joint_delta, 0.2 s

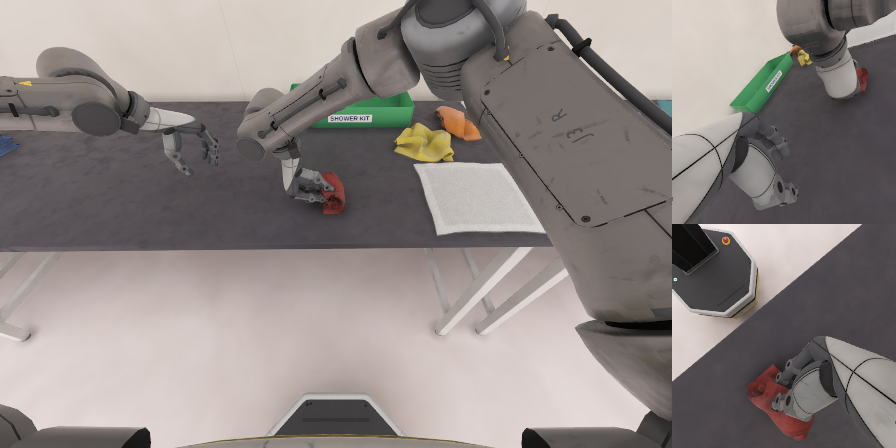R joints 114 12 -111 81 114 -71 -25, 615 28 44, 20 -79 -59, -14 57 -81, 6, tips 16 35 136, 26 57 136, 7 59 136, -11 51 129. L joints 100 87 -104 119 91 -36 18, 623 318 125, 0 0 -100, -81 58 0, 40, tips 14 -23 134, 25 -79 136, 7 -79 135, -11 -79 132. Torso joints 583. Base. Head 0 49. Camera 134 3 479, 66 0 -75, 0 -100 0

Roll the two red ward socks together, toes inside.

R497498502497501502505494t507549475i493473486m498485492r500498499 L500500500500500500500501t500500500i500500500m500500500r500500501 B500500500 E500500
